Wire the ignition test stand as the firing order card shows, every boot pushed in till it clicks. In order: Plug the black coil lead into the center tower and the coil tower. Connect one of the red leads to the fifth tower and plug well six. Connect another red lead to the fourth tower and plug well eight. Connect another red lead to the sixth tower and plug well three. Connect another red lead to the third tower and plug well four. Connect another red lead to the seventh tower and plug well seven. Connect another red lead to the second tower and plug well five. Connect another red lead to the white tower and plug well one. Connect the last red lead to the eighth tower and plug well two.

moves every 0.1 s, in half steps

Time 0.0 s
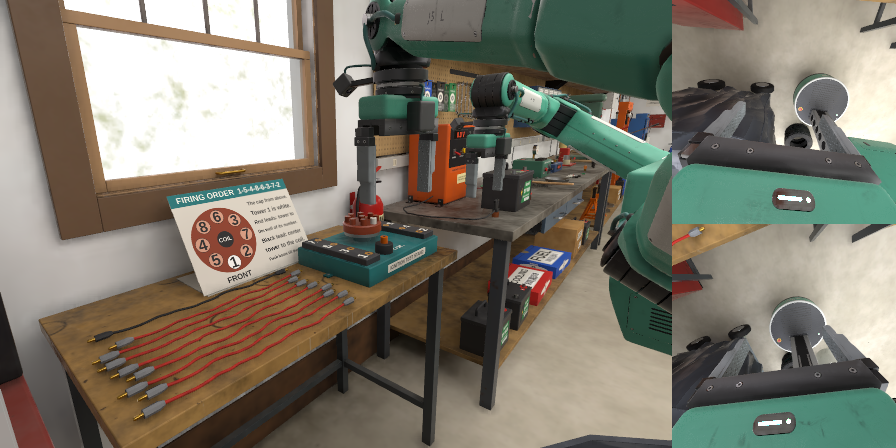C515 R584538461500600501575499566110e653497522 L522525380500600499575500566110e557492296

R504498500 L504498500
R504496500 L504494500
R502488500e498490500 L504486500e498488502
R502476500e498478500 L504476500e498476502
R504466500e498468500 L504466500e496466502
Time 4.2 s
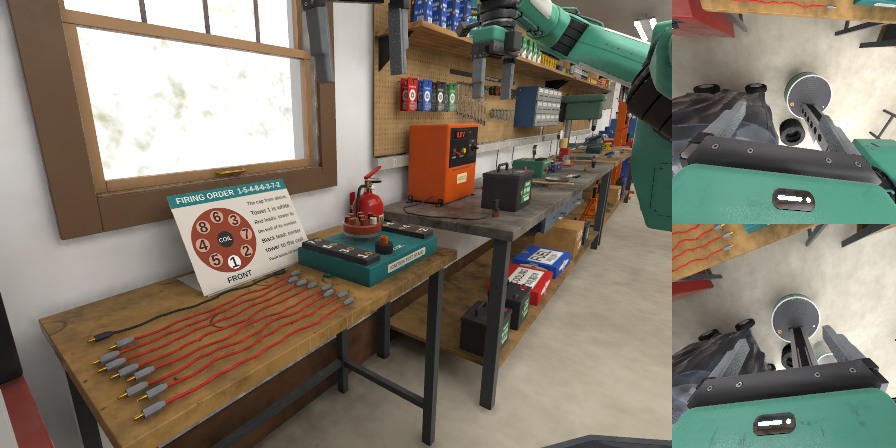C515 R584487461500600501575499566110e653446522 L509488373509599511578486561110e549461290

L464570502509514493500e458580505
L465576514509518493500e453586513
L467580528507520493500e447584526
L471582542505524493500e442578539
L476580555504528496500e437576549
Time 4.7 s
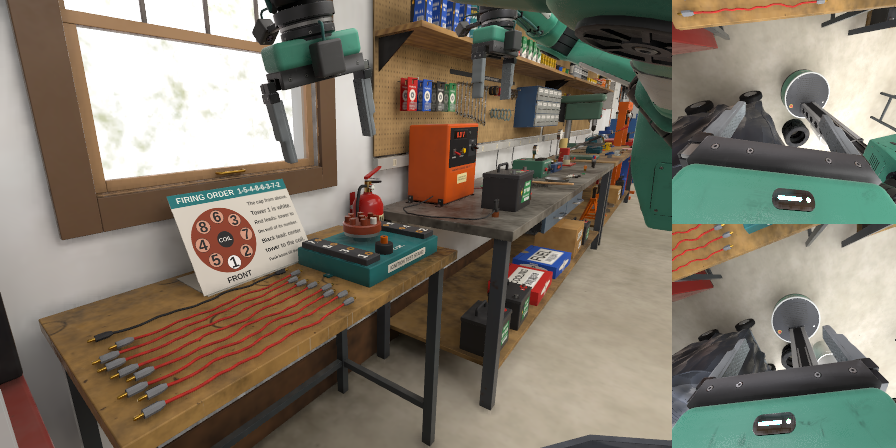C515 R584487461500600501575499566110e653446522 L499507377518597517584476548110e537482294

L482578569502530498500
Re496502498 L485574580498534500500e436560574
L490570588496538502500e435550586
L491558600495542507500e435536598
L498550603491542509500e441520601
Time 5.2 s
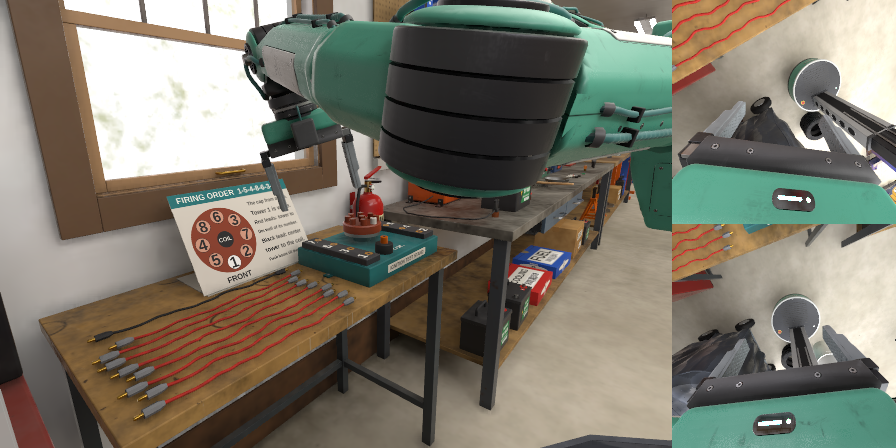C515 R584487461500600501575499566110e653446522 L494528397524597509595475519110e521497314

L500536603489544513500e448504605
L501524600488544517500e454492608
L501512595486544522500e460476609
Re496502498 L498502589483542524500e470462608
Re496504498 L495498577481542524500e477454601
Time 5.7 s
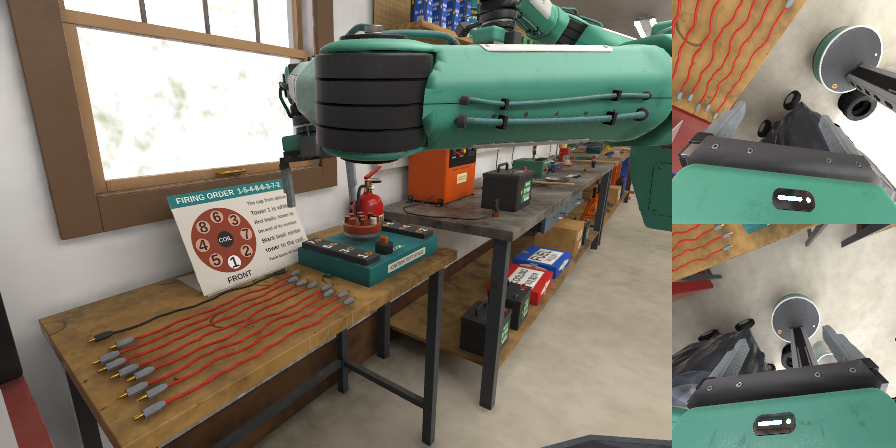C515 R584487461500600501575499566110e653446522 L493536426507599488597490477110e509493343

L491496561481542524500e486450590
L489496546478542523500e494446573
L484490534478538523500e500442566
L479482527476534523500e505438560
L478476521476532523500e508440555
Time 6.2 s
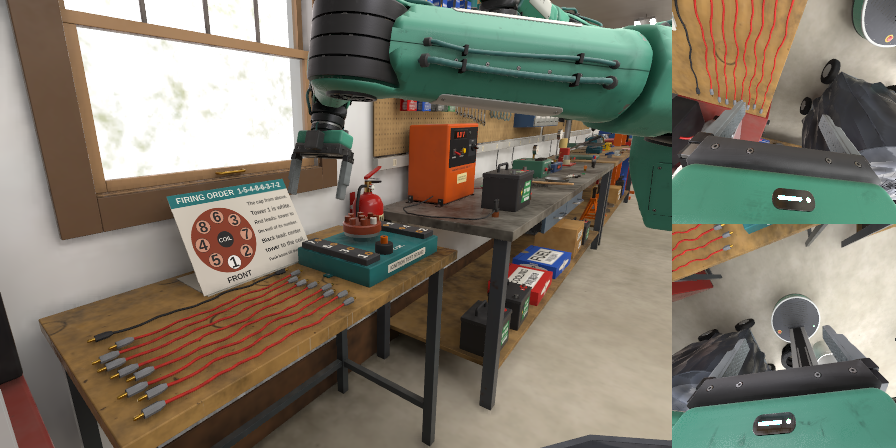C515 R584487461500600501575499566110e653446522 L488535439479593470583501444110e508477363

L476472517478528523500e510448551
L475468513478524521500e513448543
L475466509480520518500e515450541
L476466505482518516500e514458535
L480468500484514516500e513464529
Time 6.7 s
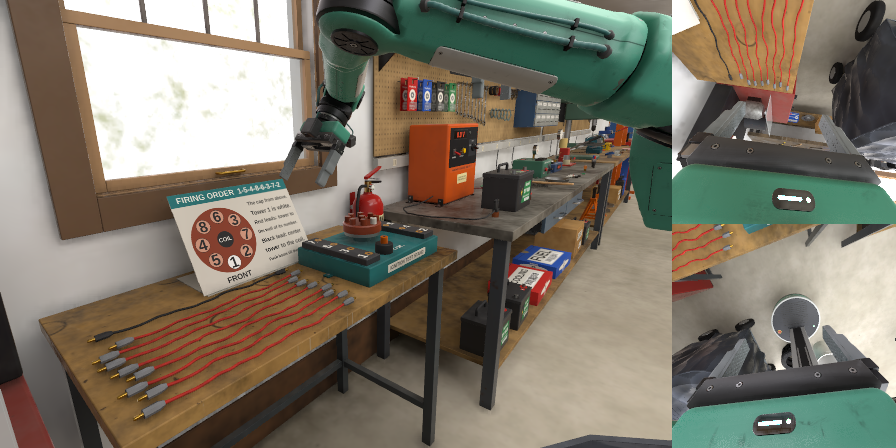C515 R584487461500600501575499566110e653446522 L480527442455580460568501427110e512463373

L482470500485510514500e513470525
L488474499489508509500e510478521
L492480499493506507500e508484515
L496486500496504504500
hold
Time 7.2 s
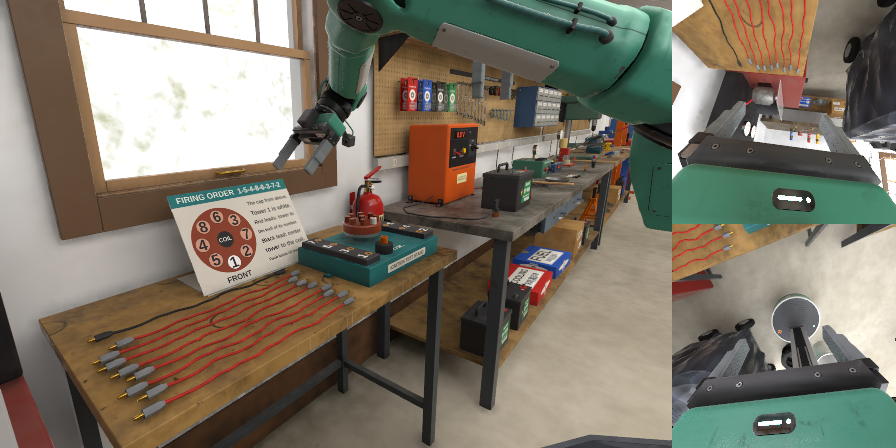C515 R584487461500600501575499566110e653446522 L476522442446573457562500422110e514457376

hold
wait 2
L506498499
L508496499
hold
hold
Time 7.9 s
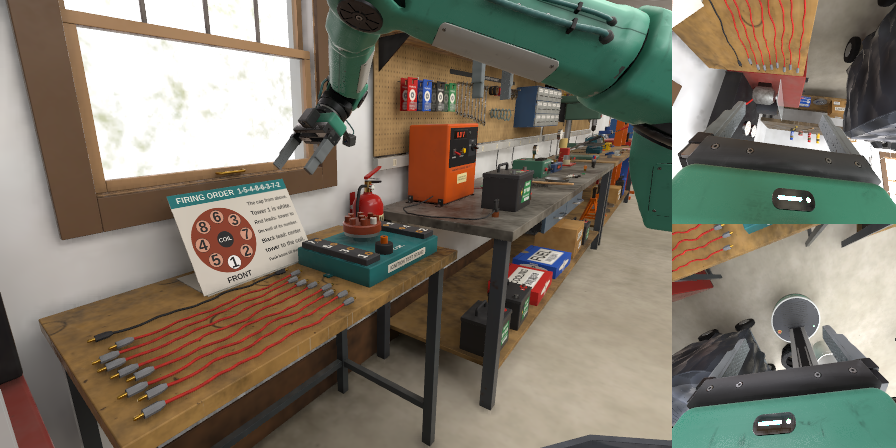C515 R584487461500600501575499566110e653446522 L477522442446573457562500422110e514457376

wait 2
R504500496496502500500
R505500487492502501500e500500502
R504500479488504499500e502496500
R503500470484506500500e502496500
R502502464478510499500e504498502
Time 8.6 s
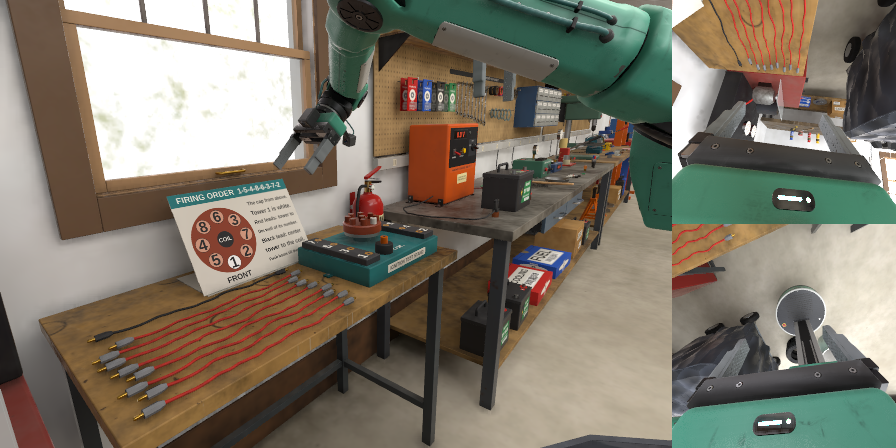C515 R584488457500600492577505564110e653445522 L477522442446573457562500422110e514457376

R501500456471512497500e506498501
R500494450468516498500e506498503
R498488444463520496500e506498503
R495484438457522497500e508498503
R490476435453528495500e508498503
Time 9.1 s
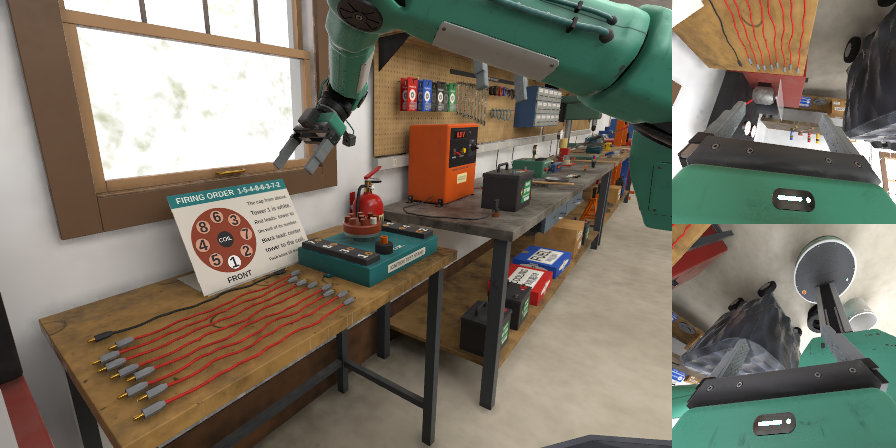C515 R583487444500594465585518549110e655443522 L477522442446573457562500422110e514457376

R484466431449534492500e508496503
R478456430444538488500e506496501
R472450431442542485500e502498500
R464442436441546479500e500498498
R453438445439550475500e498498498
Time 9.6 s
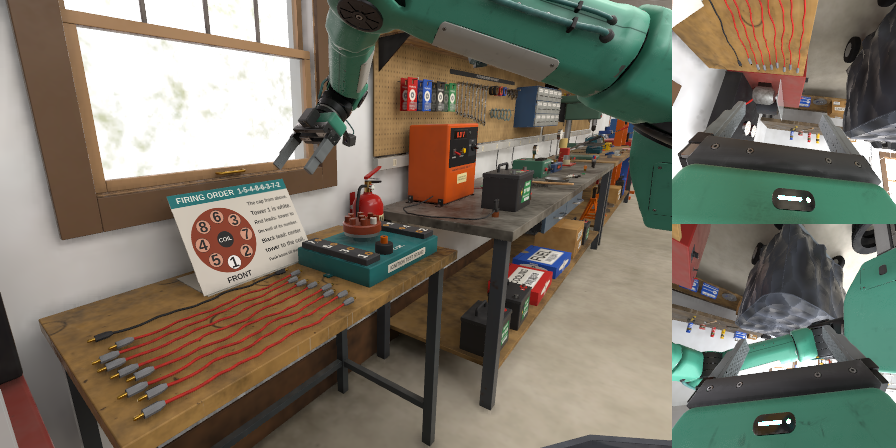C515 R575475424488563423598520501110e657441521 L477522442446573457562500422110e514457376

R443438458438556471500e498498498
R431440476438562467500e498498498
R421448499437566461500e498500496
R412460522439570457500e498498496
R407478545440574454500e498498496
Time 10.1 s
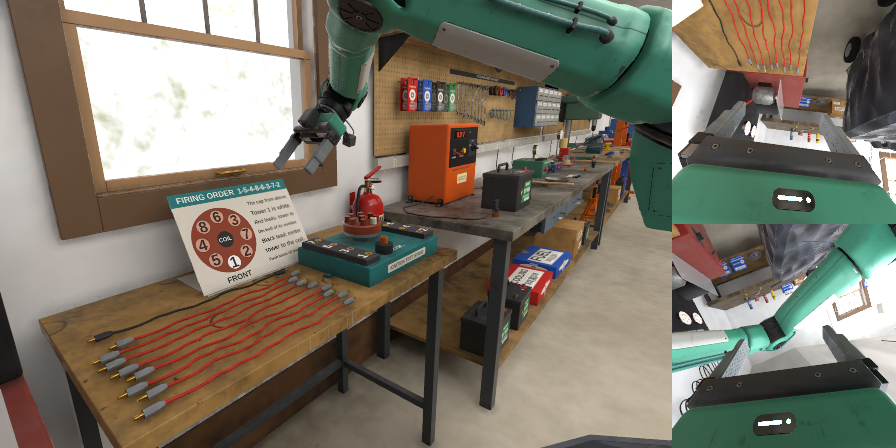C515 R557462419457528414585479451110e657439519 L477522442446573457562500422110e514457376

R409500567444578452500e498498496 L504496500
R413528586448582448500
R425554601452584447500e489500495
R438580610460584448500e483504494
R457604614470582447500e477508491
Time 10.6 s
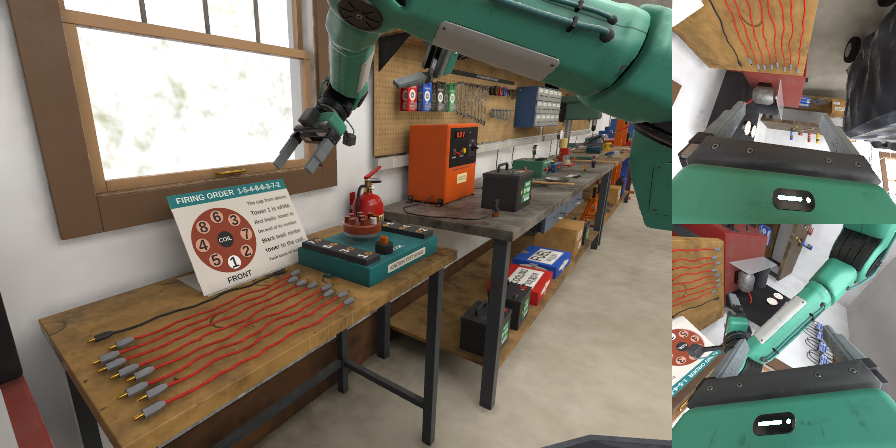C515 R533468441415524452514424437110e655437518 L477522442446573457562500422110e514457376

R479620613478578446500e472508487
R502630608484576446500e470508485
R530630599492574447500e468510484
R555626590496570444500e470510483
R576618580498566444500e470510483
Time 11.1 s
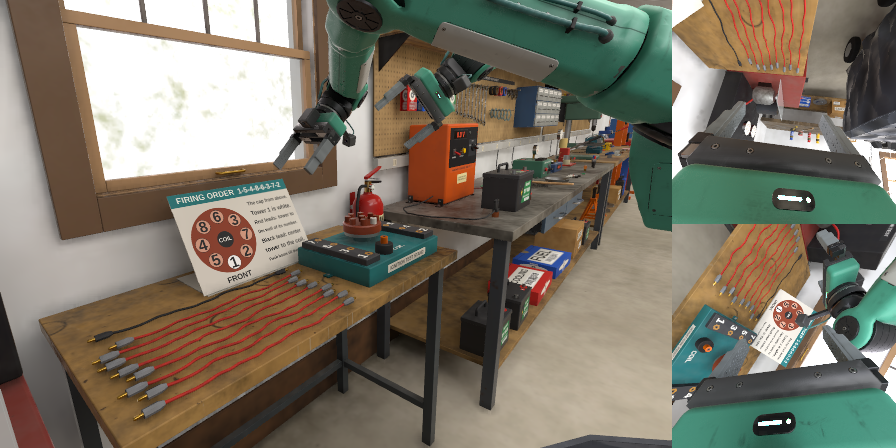C515 R533504472426566511434430472110e648440514 L477522442446573457562500422110e514457376

R590606566502562443500e468512484
R603590555506558443500
R608572548508554445500
R608554544508550449500
R602534545511548454500
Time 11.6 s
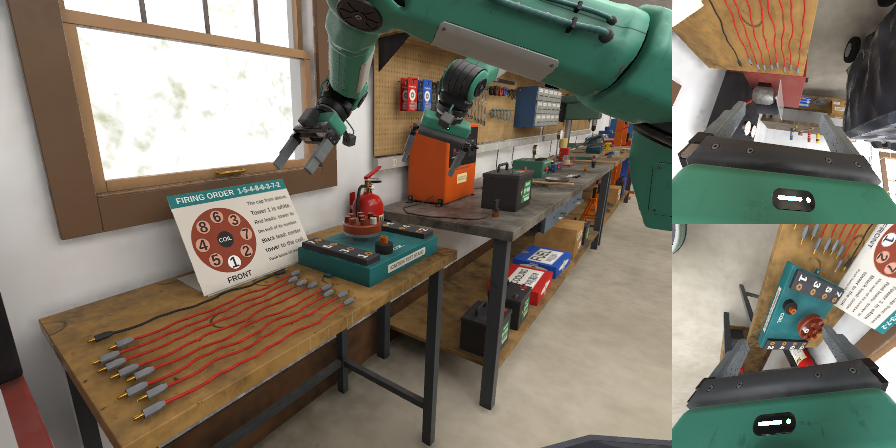C515 R559527487480590540405472515110e642441511 L477522442446573457562500422110e514457376

R594514548515546458500
R582498551518544464500
R570488550519542470500
R562482545519538474500
R551478540518534478500
